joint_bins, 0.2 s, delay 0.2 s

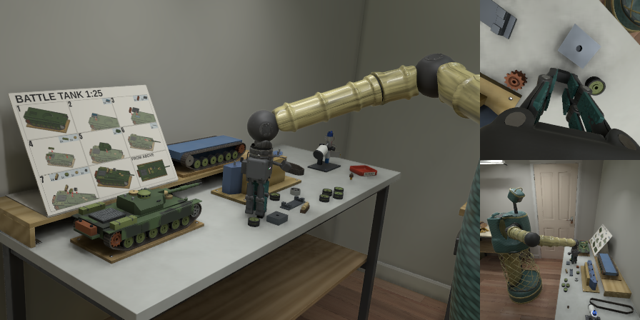R joints 109 52 56 99 -81 -69 -153, 762 -335 28, 0 0 -100, -27 96 0, 21. Torso joints 625. Camera 119 772 512, 52 -81 -26, -83 -55 7

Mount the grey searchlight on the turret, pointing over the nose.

133 128 128 129 131 124 129 41 128
